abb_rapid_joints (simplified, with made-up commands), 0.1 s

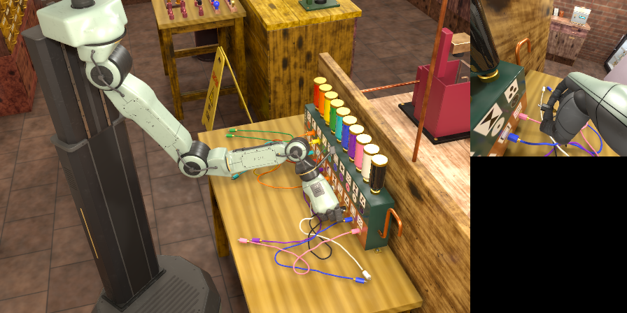R joints -30 28 78 -25 -77 81, 714 295 141, 20 36 -91, 73 -67 -10, 1, tips 23 41 127, 25 68 130, 8 54 75, -14 52 67. Torso joints 707. Base. Camera 1251 -811 1331, -52 60 -61, 78 62 -6
MoveAbsJ [-30.2,27.8,77.9,-24.7,-76.9,81.1], v10, fine, tool0;
g_MoveTo 1.4;
Set_thumb [22.9,40.8,127.4];
Set_index [24.7,68.3,129.9];
Set_middle [8.3,54.4,75.3];
Set_ring [-13.9,52.3,67.1];
Set_torso [707.2];
Set_base [0.0,0.0,0.0];

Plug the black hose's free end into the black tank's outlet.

MoveAbsJ [-32.3,33.1,67.4,-28.2,-75.4,90.5], v500, fine, tool0;
g_MoveTo 0.0;
Set_thumb [25.8,59.4,118.5];
Set_index [28.4,50.3,118.1];
Set_middle [8.3,54.3,75.4];
Set_ring [-13.9,52.2,67.2];
